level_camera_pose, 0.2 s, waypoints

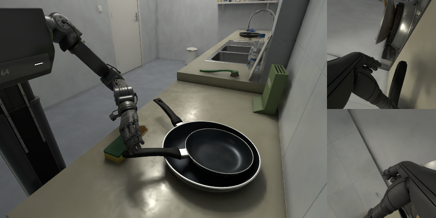R -353 148 209, 91 17 38, 42 -34 -84, 81, tips 13 -10 103, 18 89 104, 3 90 105, -11 90 102, -24 88 86. L -85 367 413, 50 74 -44, 15 43 89, 81, tips 12 11 103, 18 -89 104, 4 -89 105, -10 -90 102, -24 -88 86. Camera 471, -1 50 87, 100 1 0
R412537302591517538542466416081t500500500i500500500m500500500r500500500l500500500 L479592353550574456515543589081t500500500i500500500m500500500r500500500l500500500

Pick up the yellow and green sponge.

L474587355541580456496549587081t500499500
